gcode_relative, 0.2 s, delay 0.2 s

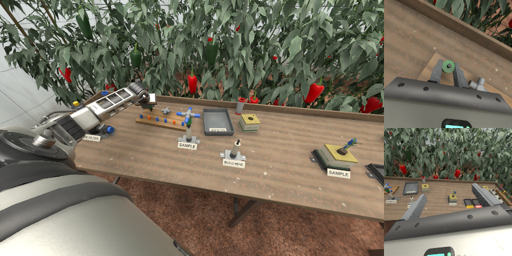R 296 -288 491, 93 24 -29, 33 -88 35, 110. L 516 595 64, 51 40 -77, 62 -79 0, 25. Base. Head 32 44. Camera 110 44 490, 61 39 -69, 54 -84 0

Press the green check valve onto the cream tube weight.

T2 G91 G1 X12.6 Y-25.6 Z36.7 A0.1 B0.0 C-6.3 S0.0
